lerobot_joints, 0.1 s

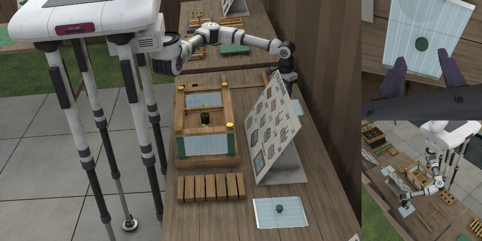R joints -65 88 98 95 93 82 123, 753 160 84, 1 0 -100, -45 89 -1, 46. Torso joints 678. Base. Camera 402 -1415 1058, -8 82 -56, 99 2 -11
{"j1.pos": -64.7, "j2.pos": 87.6, "j3.pos": 98.1, "j4.pos": 94.6, "j5.pos": 93.3, "j6.pos": 81.7, "j7.pos": 122.7, "grip.pos": 42, "t1.pos": 677.6, "forward.pos": 0.0, "left.pos": 0.0, "turn_left.pos": 0.0}

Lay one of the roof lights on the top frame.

{"j1.pos": -64.3, "j2.pos": 85.7, "j3.pos": 100.3, "j4.pos": 93.8, "j5.pos": 95.2, "j6.pos": 79.9, "j7.pos": 122.7, "grip.pos": 42, "t1.pos": 677.6, "forward.pos": 0.0, "left.pos": 0.1, "turn_left.pos": 0.0}
